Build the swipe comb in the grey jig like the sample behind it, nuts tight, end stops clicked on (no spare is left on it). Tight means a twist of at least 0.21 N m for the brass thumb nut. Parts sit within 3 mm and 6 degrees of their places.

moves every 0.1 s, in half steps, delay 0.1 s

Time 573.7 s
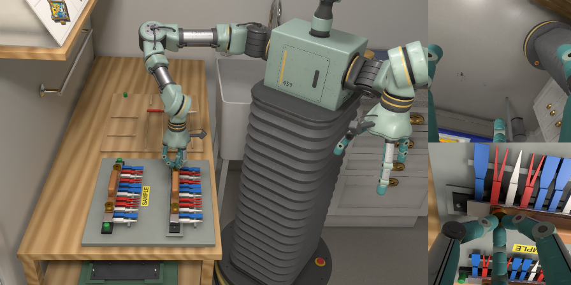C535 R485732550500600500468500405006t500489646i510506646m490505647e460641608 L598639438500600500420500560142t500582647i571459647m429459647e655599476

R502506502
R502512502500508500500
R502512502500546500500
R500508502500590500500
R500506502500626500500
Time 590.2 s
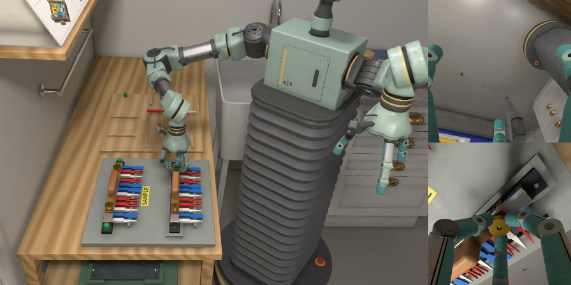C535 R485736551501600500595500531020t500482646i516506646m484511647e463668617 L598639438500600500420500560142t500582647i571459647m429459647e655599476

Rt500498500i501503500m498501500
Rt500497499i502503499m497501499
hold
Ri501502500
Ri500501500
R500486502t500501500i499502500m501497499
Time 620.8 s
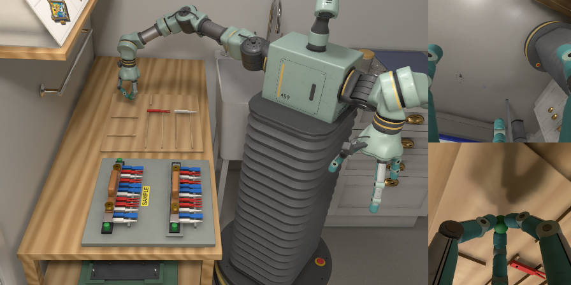C535 R426740679499600501599500512012t500488646i513508646m487508646e489649686 L598652438500600500420500560142t500582647i571459647m429459647e655612476

R574490368500486500500
R574490368500486500500
R574490368498486500500e493500493
R572490369498484498500e486508488
R572492369498484498500
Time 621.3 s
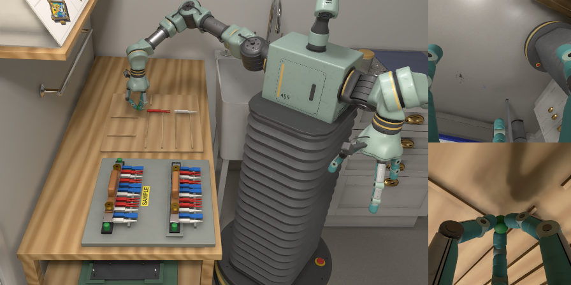C535 R439739654499600501598501522012t500488646i513508646m487508646e491645688 L598652438500600500420500560142t500582647i571459647m429459647e655612476

R572492369500484498500
R572492371500486500500
R572492371500486500500
R572490371500486500500
R572490371500484500500
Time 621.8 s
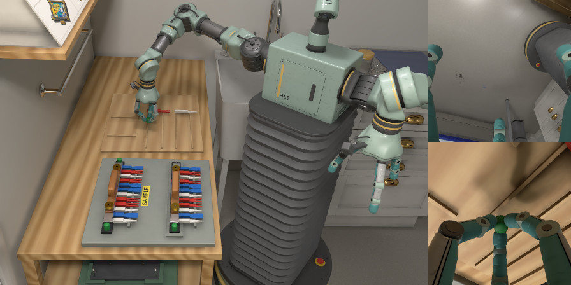C535 R452738629499600501595500532012t500488646i513508646m487508646e485648683 L598652438500600500420500560142t500582647i571459647m429459647e655612476

R572492371500484500500
R572492371500484500500
R572492371498486500500
R570492371498486500500
R570490371498486500500
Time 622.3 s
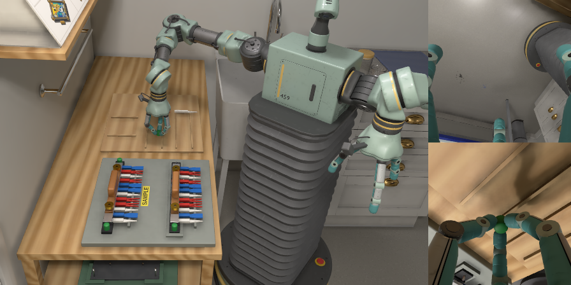C535 R465737604499600501591500541012t500488646i513508646m487508646e475656670 L598652438500600500420500560142t500582647i571459647m429459647e655612476

R572492371500484500500e443554372
R572490371500484500500
R567492378500486500500
R563492386500488500500
R552494408500490500500t500507497i489494494m511492494
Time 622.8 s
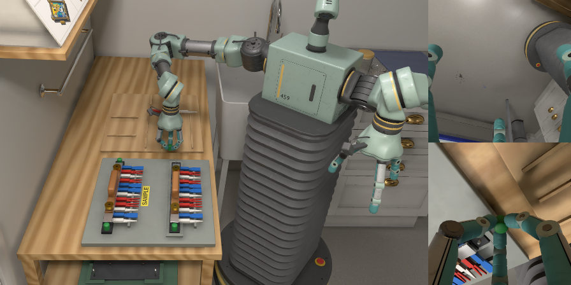C535 R478736580499600501587500550012t500488646i513508646m487508646e464666647 L598652438500600500420500560142t500582647i571459647m429459647e655612476

R539494431500492500500
R526494459
hold
hold
hold
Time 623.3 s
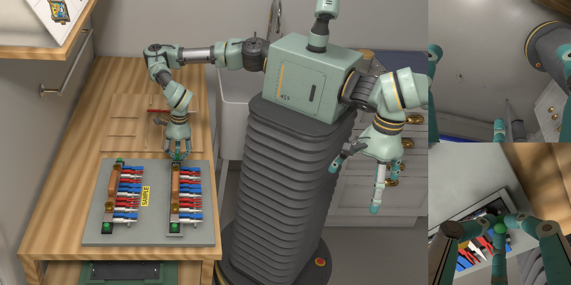C535 R485735566499600501584500554012t500487646i513508646m487507646e461670632 L598652438500600500420500560142t500582647i571459647m429459647e655612476

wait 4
R500498502
hold
hold
R495504505
R491508506500498500500
R491514506t500508496i490494494m512494493
